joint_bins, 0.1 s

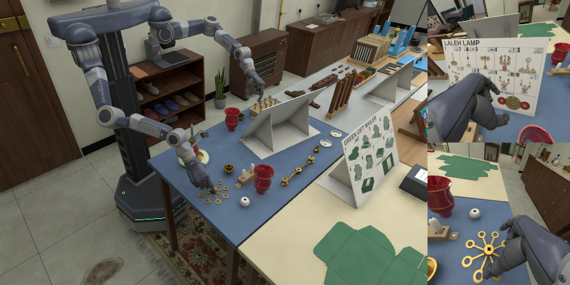R joints 14 51 -56 42 20 -42 68, 691 -137 65, 20 36 -91, 87 -49 0, 64, tips 15 -9 124, 15 97 126, 6 44 74, -10 40 66, -21 39 59. L joints 71 85 -104 80 94 -33 32, 548 358 201, 11 -44 -89, -96 -28 2, 29, tips 15 -16 124, 14 -77 125, 6 -44 74, -10 -41 66, -21 -39 59. Torso joints 643. Base. Camera 1230 -719 917, -52 58 -63, 75 66 0

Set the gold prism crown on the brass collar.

127 128 128 127 128 129 128 128 128 132 127 128 126 128 128 128 128 128 128 128 128 128 128 128 128 128 128 128 128 128 76 128 128 128 128 128 128 128 128 128 128 128 128 128 128 128 128 128 128 128
